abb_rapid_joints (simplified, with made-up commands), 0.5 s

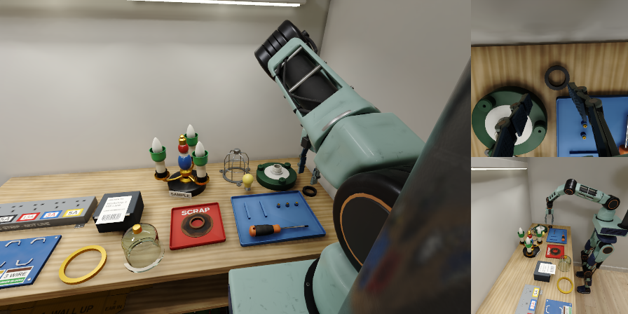R joints -8 70 -50 79 58 58 21, 581 -206 82, 0 0 -100, -97 -25 -1, 68. Torso joints 454. Base. Camera -87 187 580, 85 -13 -51, -14 -99 2
MoveAbsJ [-8.1,69.8,-49.6,79.1,58.0,57.9,21.1], v10, fine, tool0;
g_MoveTo 68.3;
Set_torso [454.1];
Set_base [0.0,0.0,0.0];

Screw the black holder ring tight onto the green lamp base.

MoveAbsJ [-6.3,73.0,-48.7,80.3,61.5,55.0,30.1], v100, fine, tool0;
